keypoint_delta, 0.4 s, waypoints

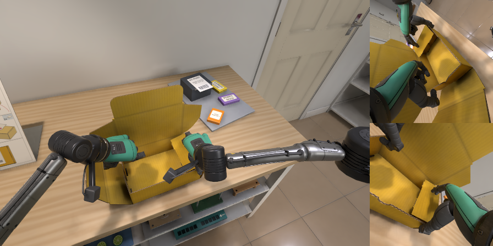R 45 532 362, 11 97 22, -37 -17 92, 96, tips 16 -9 123, 23 106 124, 6 107 125, -9 40 66, -21 39 59. L -172 514 321, -26 92 28, -89 -12 -43, 24, tips 17 -20 106, 16 -74 107, 6 -44 74, -10 -40 66, -21 -40 59. Base. Camera 614, 2 72 70, 100 -3 0

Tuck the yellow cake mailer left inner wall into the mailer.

R501513506500495497507510480t500501500i500501500m503490503r500500499l500499499 L469423475546516502549501497t500500500i500500500m500500500r500500500l499500499 B500500500
